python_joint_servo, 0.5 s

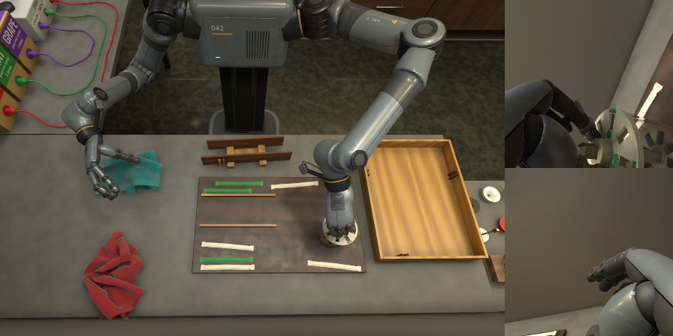R joints -8 28 26 128 78 -58 25, 524 -311 188, 36 81 -47, 92 -23 32, 96, tips 17 -13 122, 29 106 123, 6 107 125, -18 107 121. L joints 91 76 -92 100 -130 58 -139, 650 286 139, 20 48 -85, -97 19 -12, 15, tips 17 -22 124, 25 -62 125, 6 -45 63, -14 -43 57. Torso joints 566. Base. Camera 843 26 945, -41 1 -91, -1 100 2
right.servo_j([-0.140, 0.480, 0.450, 2.234, 1.359, -1.008, 0.430])
right.gripper.move(0.096)
right.move_thumb(0.017, -0.013, 0.122)
right.move_index(0.029, 0.106, 0.123)
right.move_middle(0.006, 0.107, 0.125)
right.move_ring(-0.018, 0.107, 0.121)
left.servo_j([1.584, 1.325, -1.612, 1.737, -2.266, 1.006, -2.424])
left.gripper.move(0.015)
left.move_thumb(0.017, -0.022, 0.124)
left.move_index(0.025, -0.062, 0.125)
left.move_middle(0.006, -0.045, 0.063)
left.move_ring(-0.014, -0.043, 0.057)
torso.move(0.566)
base.move(0.000, 0.000, 0.000)

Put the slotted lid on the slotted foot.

right.servo_j([-0.139, 0.481, 0.449, 2.233, 1.358, -1.008, 0.430])
left.servo_j([1.581, 1.322, -1.613, 1.738, -2.271, 1.005, -2.419])
left.gripper.move(0.017)
left.move_thumb(0.017, -0.023, 0.124)
left.move_index(0.025, -0.068, 0.125)
left.move_ring(-0.013, -0.043, 0.057)
